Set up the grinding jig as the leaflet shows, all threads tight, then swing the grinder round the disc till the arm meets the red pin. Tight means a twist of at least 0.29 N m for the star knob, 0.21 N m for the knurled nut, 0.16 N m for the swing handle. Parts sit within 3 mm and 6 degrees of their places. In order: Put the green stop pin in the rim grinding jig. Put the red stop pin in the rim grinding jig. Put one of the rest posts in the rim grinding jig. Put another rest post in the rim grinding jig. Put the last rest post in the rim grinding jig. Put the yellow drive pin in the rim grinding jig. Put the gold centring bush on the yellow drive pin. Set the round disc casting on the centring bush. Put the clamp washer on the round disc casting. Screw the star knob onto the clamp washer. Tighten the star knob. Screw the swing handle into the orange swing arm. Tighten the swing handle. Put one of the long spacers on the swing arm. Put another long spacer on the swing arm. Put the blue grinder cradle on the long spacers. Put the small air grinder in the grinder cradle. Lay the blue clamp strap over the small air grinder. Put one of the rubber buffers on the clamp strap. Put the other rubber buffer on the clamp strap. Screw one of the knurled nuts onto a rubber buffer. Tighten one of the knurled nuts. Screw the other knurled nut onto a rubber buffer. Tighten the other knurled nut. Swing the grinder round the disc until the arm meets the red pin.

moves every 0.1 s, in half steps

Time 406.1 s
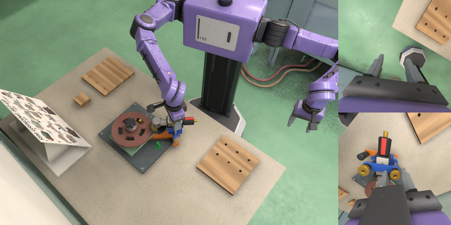C555 R497741403500600500547500412038e467681481 L618738395500600500409500543059e671702456

R500500500500448500500
hold
R500500500
hold
R500500500500508500462
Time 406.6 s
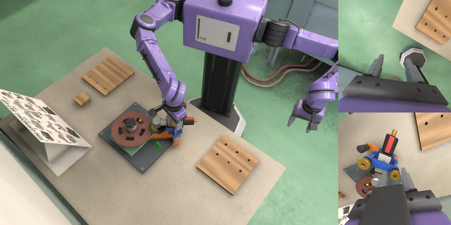C555 R497741403500600500559500419038e467681481 L618738395500600500409500543059e671702456

R500500500500538500500
R500500500500576500500
R500500500500604500500
R500500500500610500500
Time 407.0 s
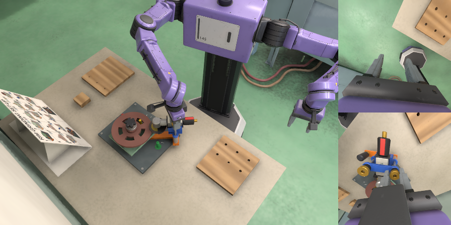C555 R497741403500600500529500404028e467681481 L618738395500600500409500543059e671702456

R500500500500580500500
hold
hold
hold
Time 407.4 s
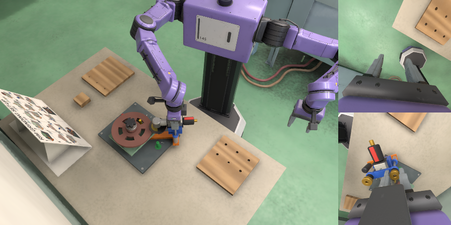C555 R497741403500600500495500400027e467682481 L618738395500600500409500543059e671702456

hold
R500500500500502500512
hold
hold
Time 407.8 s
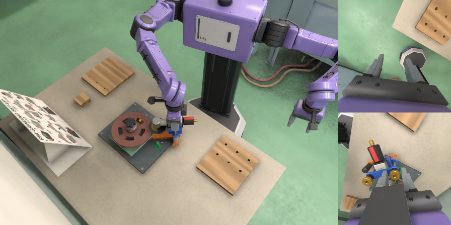C555 R497741402500600500495500400039e467682481 L618738395500600500409500543059e671702456

R500500500500502500500
R498490502
R498476502
R499460506500484500500
R499452514500454500500
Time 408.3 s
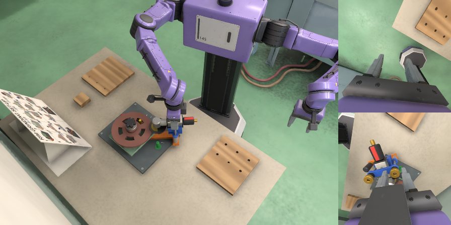C555 R497738403500600500495500400039e467680481 L618738395500600500409500543059e671702456

R501456526500418500500
R500466536500388500500
R498478542500370500500
R496488545500360500500
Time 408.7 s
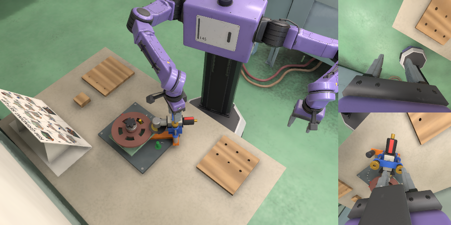C555 R497732408500600500550500413039e463675485 L618738395500600500409500543059e671702456

R496496545500356500500
R498502544502356500500
R498506544502358500500
R498512546502358500500
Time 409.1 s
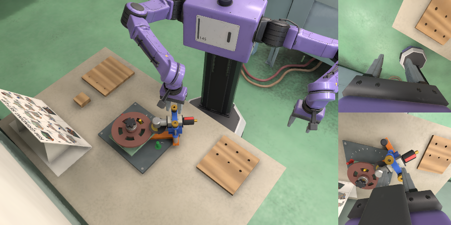C555 R496731415500600500598500479039e458673490 L618738395500600500409500543059e671702456

R498520542500368500500
R500532536500386500500
R499540526500416500500
R500544516
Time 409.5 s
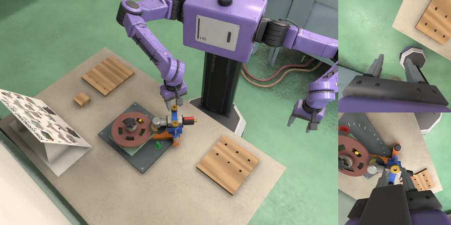C555 R496736422500600500588500547039e453673493 L618738395500600500409500543059e671702456

R499536506
R500522502500496500500
hold
hold
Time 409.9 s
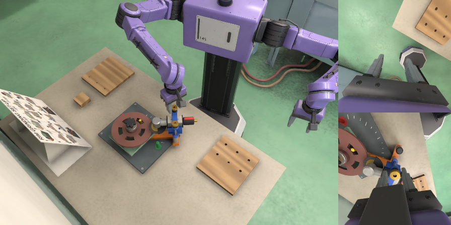C555 R496741423500600500584500554039e452675493 L618738394500600500409500543059e671702456

hold
R500500500500546500462
R500500498500592500500
R500500500500628500500
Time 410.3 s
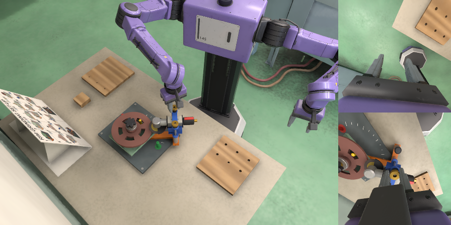C555 R496741423500600500593500536027e452676493 L618738395500600500409500543059e671702456

R500500500500638500500e502498500
R500500500500640500500
R500500500500642500500
R500500500500642500500
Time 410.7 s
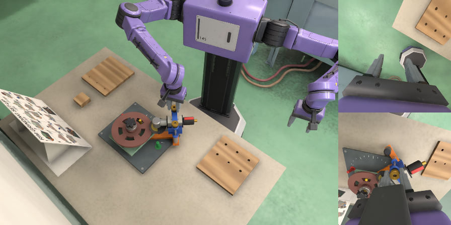C555 R496741422500600500591500458028e452676493 L618738395500600500409500543059e671702456

R500500500500642500500
R500500500500640500500
R500500500500634500500
R500500500500596500500
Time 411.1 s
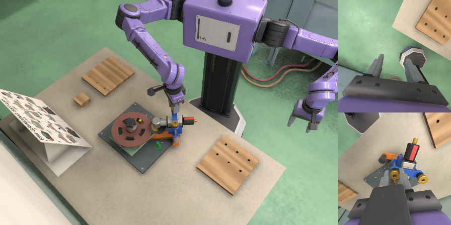C555 R496741422500600500541500409028e451677493 L618738395500600500409500543059e671702456

R500500500500552500500
hold
hold
hold
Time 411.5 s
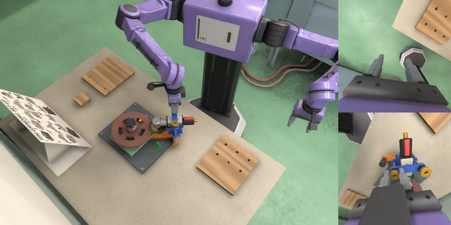C555 R496741422500600500510500401027e451677493 L618738395500600500409500543059e671702456

R500500500500532500500
R500500500500564500500
R500500500500588500500
R500500500500590500500
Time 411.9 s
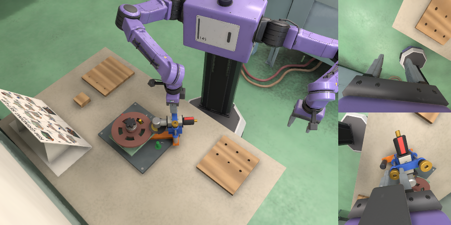C555 R496741422500600500489500401027e451677493 L618738395500600500409500543059e671702456

R500500500500564500500
hold
hold
R498500500500504500500
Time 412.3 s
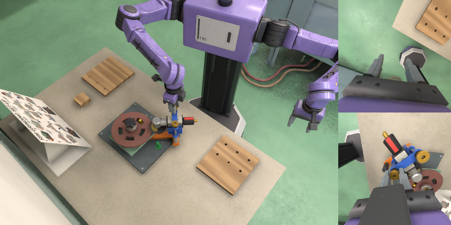C555 R496741422500600500456500410027e451678493 L618738395500600500409500543059e671702456

hold
hold
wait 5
R498500502500500500511
hold
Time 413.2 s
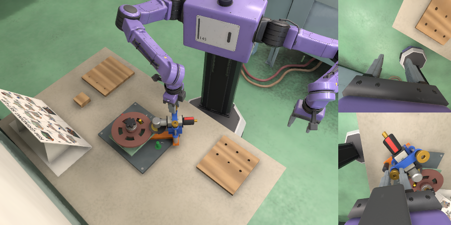C555 R496741422500600500456500410038e451678493 L618738395500600500409500543059e671702456

hold
R498500500
R500492500
R500478500
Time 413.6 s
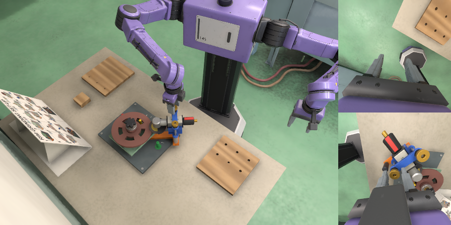C555 R496740423500600500456500410038e451678493 L618738395500600500410500543059e671702456

R500464504500484500500
R499458510500454500500
R500464518500418500500
R498474522500388500500
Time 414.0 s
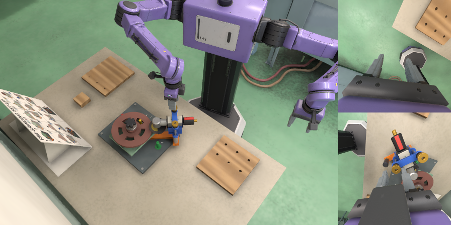C555 R496734424500600500484500401038e451675495 L618738395500600500409500543059e671702456

R499486526500370500500
R499492528500362500500
R499498528500358500500
R499500528500358500500
